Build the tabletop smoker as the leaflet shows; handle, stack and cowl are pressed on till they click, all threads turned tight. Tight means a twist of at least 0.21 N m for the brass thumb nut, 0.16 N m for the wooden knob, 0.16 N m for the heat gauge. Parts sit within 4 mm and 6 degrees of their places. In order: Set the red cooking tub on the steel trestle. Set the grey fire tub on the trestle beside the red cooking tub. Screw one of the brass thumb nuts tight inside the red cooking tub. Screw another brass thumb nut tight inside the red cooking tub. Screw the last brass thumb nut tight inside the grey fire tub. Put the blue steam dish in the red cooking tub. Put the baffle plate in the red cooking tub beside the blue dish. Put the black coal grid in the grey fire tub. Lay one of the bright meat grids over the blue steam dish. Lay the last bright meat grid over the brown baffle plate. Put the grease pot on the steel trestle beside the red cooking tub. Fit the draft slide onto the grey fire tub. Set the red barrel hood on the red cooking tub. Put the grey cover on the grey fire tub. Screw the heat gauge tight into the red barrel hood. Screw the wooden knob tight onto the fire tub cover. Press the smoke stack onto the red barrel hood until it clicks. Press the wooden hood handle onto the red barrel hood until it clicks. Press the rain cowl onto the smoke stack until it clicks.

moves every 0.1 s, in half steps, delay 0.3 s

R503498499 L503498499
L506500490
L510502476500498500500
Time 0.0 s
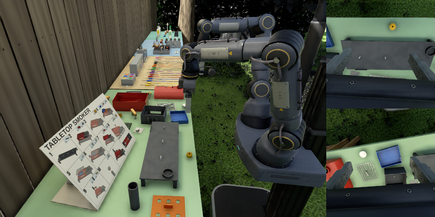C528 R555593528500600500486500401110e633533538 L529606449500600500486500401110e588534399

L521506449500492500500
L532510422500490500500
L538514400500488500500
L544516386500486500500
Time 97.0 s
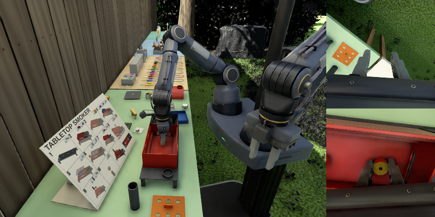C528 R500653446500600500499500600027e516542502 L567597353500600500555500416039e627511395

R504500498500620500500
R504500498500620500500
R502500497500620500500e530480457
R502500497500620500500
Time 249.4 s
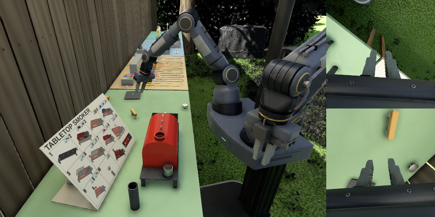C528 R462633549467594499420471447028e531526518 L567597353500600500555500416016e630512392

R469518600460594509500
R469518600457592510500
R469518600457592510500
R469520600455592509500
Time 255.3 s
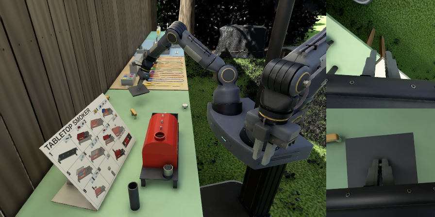C528 R459637570462591485458498591005e521539527 L567597354500600500555500416016e630512392

R560472375498460496500
R559476379497460498500
R559480379496460500500e553466478
R559484377493460500500
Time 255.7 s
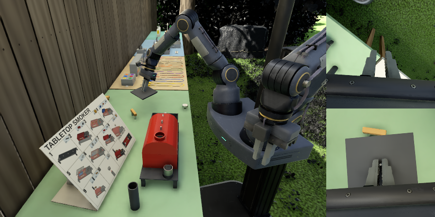C528 R471630543471593475433499575005e533525518 L567597354500600500555500416016e630512392

R559490377492460502500
R558494378492460502500
R560494375491458504500
R561494376491460504500
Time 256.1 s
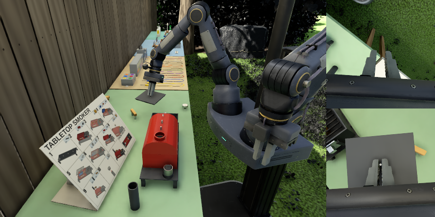C528 R484626517481592465414502552005e545517513 L567597353500600500555500416016e630512392

R556498389490464506500
R548506403491468504500
R529518438494480503500
R515524471496492502500
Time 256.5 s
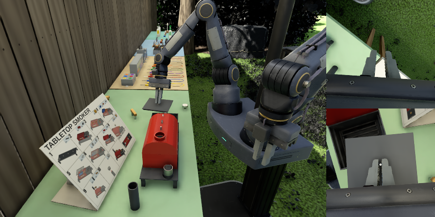C528 R496625490490589455403501524005e552513512 L567597353500600500555500416016e630512392

R506516494
R502504504500500500500
hold
hold
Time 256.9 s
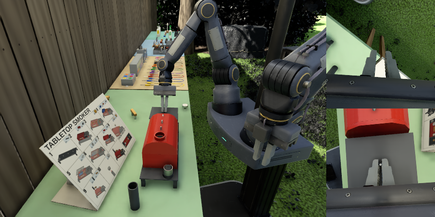C528 R503630475496587450400500508005e550514510 L567597353500600500555500416016e630512392

hold
R502498501
hold
R501500503
hold
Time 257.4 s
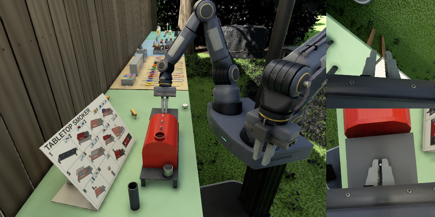C528 R503630475496587450400500508005e549514510 L567597353500600500555500416016e630512392

hold
hold
R504502498
R504510493
R503516495
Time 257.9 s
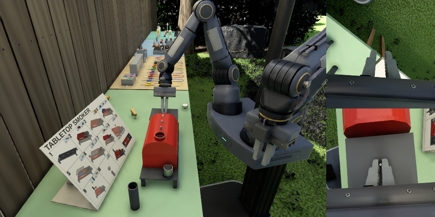C528 R503630475496587450400500508005e549515509 L567597353500600500555500416016e630512392

R503518499
R502516501
R503512502e487508490
R503506502e493504491
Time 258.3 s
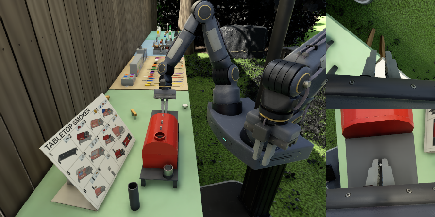C528 R503633474496587450400500508005e547516508 L567597353500600500555500416016e630512392

Re498502496
hold
hold
R502500501500500500512
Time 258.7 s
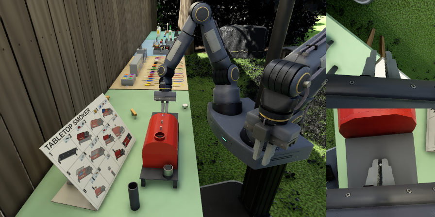C528 R503636474496587450400500508005e544517507 L567597353500600500555500416016e630512392

hold
hold
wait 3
R502492504502498501500
R505478508502494504500
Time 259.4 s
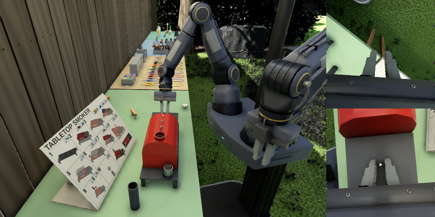C528 R503636474496587450400500508017e544517507 L567597353500600500555500416016e630512392

R515470530505478512500
R530472564513450526500
R539482591519428534500
R545490605523416537500
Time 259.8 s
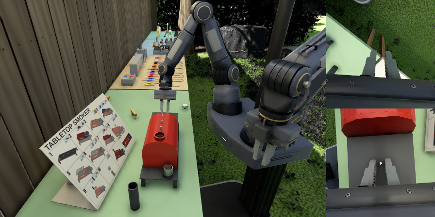C528 R504632477496588452400495500017e549515509 L567597353500600500555500416016e630512392

R548500612523410537500
R550506616524406535500
R549514615524406530540
R550524616524402526540
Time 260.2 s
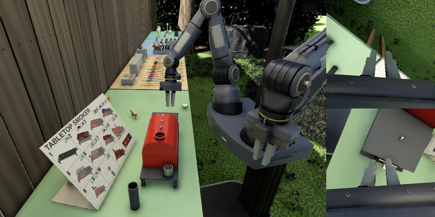C528 R512630495497592462416477450017e558512519 L567597353500600500555500416016e630512392

R550536616524400523540
R549544615524400519540
R548550612524404514540
R545556608522406510530
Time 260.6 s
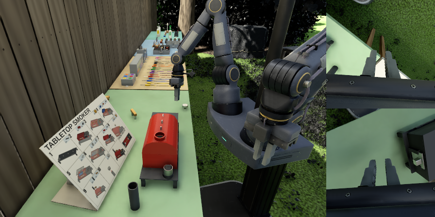C528 R522633519498597476476476406017e567512531 L567597353500600500555500416016e630512392

R544560603521410508500
R541562596519416504500
R535560579515432502500
R520550544509462501500
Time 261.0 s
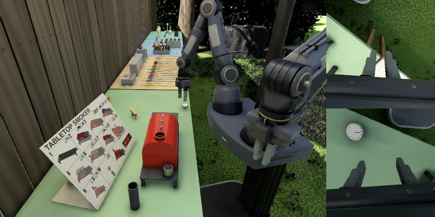C528 R532645543499600491546492412059e562514534 L567597353500600500555500416016e630512392

R509534517504484500500
R502514504
hold
hold
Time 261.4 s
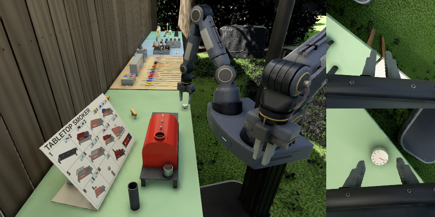C528 R538656556500600499578499437059e552521543 L567597354500600500555500416016e630512392

hold
hold
R500516500
R500532500
R500538500
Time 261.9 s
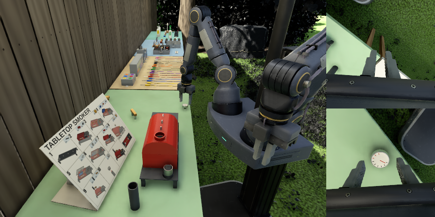C528 R538657556500600500578500438059e550522544 L567597354500600500555500416016e630512392

R500536500
R500520500
R502506501
hold
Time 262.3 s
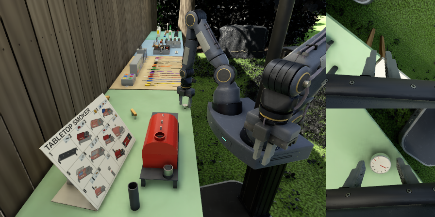C528 R538664556500600500578500438059e546527548 L567597354500600500555500416016e630512392

R503498499500500500469
hold
hold
R500500500
hold
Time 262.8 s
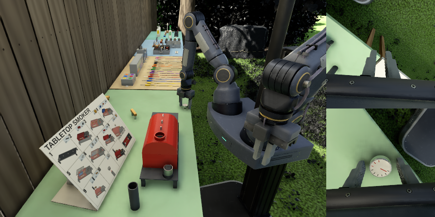C528 R538666557500600500578500438059e544529550 L567597354500600500555500416016e630512392

hold
R500498500
R500488500
R503476499
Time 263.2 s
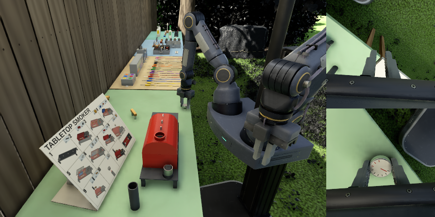C528 R538666556500600500578500438038e544529550 L567597354500600500555500416016e630512392

R503458499
R503444499
R503452499
R503468499
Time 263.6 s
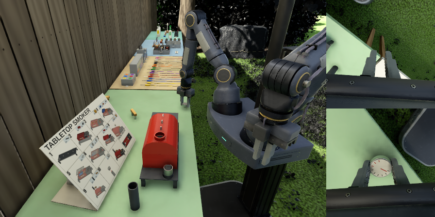C528 R538662556500600500578500438038e546527548 L567597354500600500555500416016e630512392

R500486500
R500494500
hold
hold
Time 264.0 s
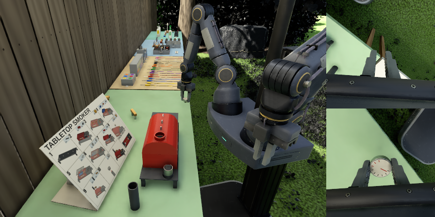C528 R538653556500600500578500438038e553520542 L567597353500600500555500416016e630512392

R496492484502488501500
R489484463502474501500e506488471
R477470433500456500500
R468458405498438499500
R463452390500426500500
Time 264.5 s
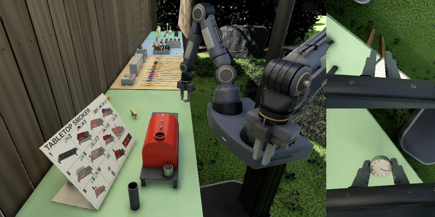C528 R538653555500600500580500441038e554519540 L567597354500600500555500416016e630512392

R462448380500418500500
R460448379500418500500
R459446381497416501500
R459444381497414501500
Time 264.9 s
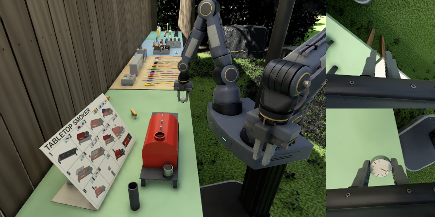C528 R530643534500600501599500487038e563513530 L567597353500600500555500417016e630512392

R459444381498412499500
R461444382498410499500
R462442383498410499500
R461440384498406499500
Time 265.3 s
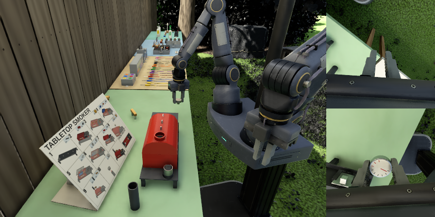C528 R522633511500600501591500542038e565512529 L567597353500600500555500416016e630512392

R460438386498404499500
R461434384498398499500e467504453
R463436390498398499500
R466444396497402501500
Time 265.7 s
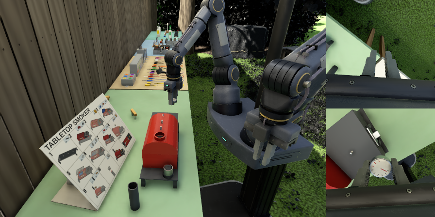C528 R513620486500600501544499590038e560512522 L567597353500600500555500416016e630512392

R472460414497418501500
R480486444499444502500
R490508473500470500500
R498512492
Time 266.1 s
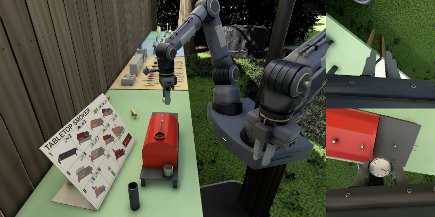C528 R504607461500600501470499595038e552513512 L567597353500600500555500416016e630512392

hold
R502500504499500502500
hold
hold
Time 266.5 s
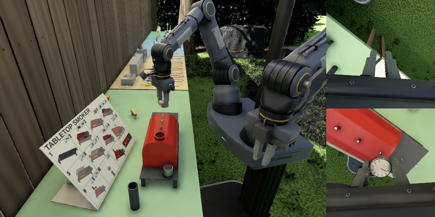C528 R501607453500600501445500583038e547516507 L567597353500600500555500416016e630512392

hold
R502498501
R502504501
R502512501
R501524503
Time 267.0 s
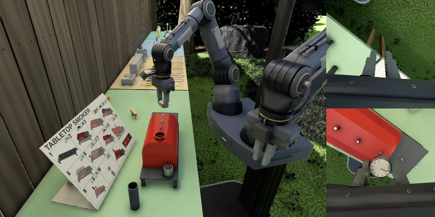C528 R501607453500600500445500583038e547515508 L567597353500600500555500416016e630512392

R501536503
R502536501
R502524501
R503514502
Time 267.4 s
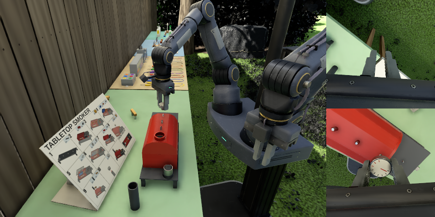C528 R501612453500600500445500583038e545517506 L567597353500600500555500416016e630512392

R502512504
R501512503
R502512501
R502506501
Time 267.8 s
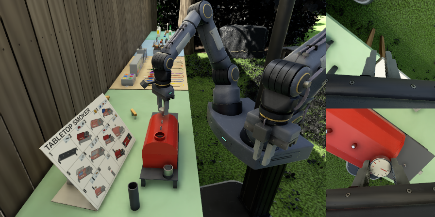C528 R501616453500600500445500583038e544517505 L567597353500600500555500416016e630512392

hold
hold
R502500501500550500500e512496484
R502500501500600500500
R502500501500620500500
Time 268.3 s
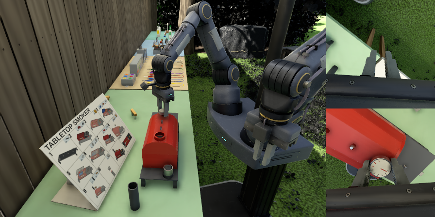C528 R501618453500600500445500583038e543518505 L567597353500600500555500416016e630512392

R502500501500620500500
R502500501500620500500e522494471
R502500501500618500500
R503500499500618500500
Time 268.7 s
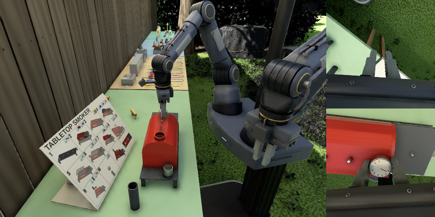C528 R501618453500600501500499600038e546517501 L567597353500600500555500416016e630512392

R503500499500618500500
R502500501500620500500e524496463
R502500501500618500500
R502500501500618500500
